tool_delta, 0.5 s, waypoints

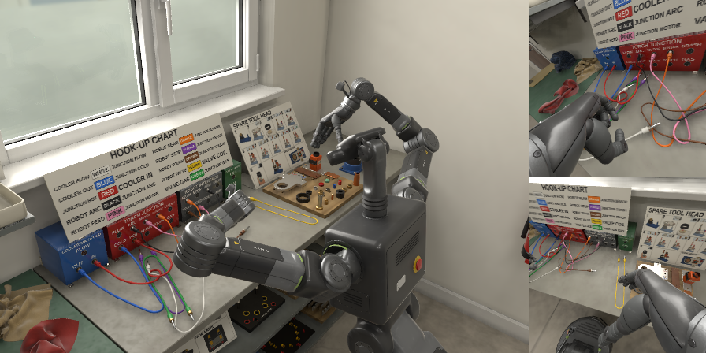R 233 640 1461, -15 79 -59, -70 33 63, 96, tips 15 -12 123, 21 106 124, 4 106 125, -13 107 122, -28 104 102. L -168 856 1130, -3 97 23, 99 1 10, 8, tips 18 -30 106, 18 -63 108, 6 -43 75, -10 -40 66, -21 -39 60. Base. Camera 974, 1 47 88, 100 -2 0

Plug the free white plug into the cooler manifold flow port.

R500506500501500501500t500500500 L502497503499499500501t500500500i500500500m500500500r500500500l500500500 B502500500
